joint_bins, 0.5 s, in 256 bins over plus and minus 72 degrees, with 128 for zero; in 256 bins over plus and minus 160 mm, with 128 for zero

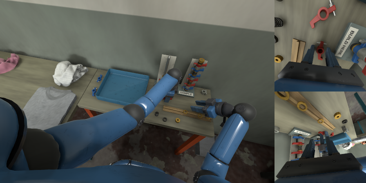R joints 21 7 113 45 -103 -60, 516 -218 118, 39 59 -71, -84 55 0, 39. L joints -29 42 52 0 -94 -55, 596 -66 19, 0 0 -100, 99 11 0, 39. Torso joints 601. Base. Camera 100 17 756, 56 13 -82, 23 -97 0

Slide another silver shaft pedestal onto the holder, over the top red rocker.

128 128 128 128 128 128 106 131 120 153 136 121 150 213 128 128 128 128
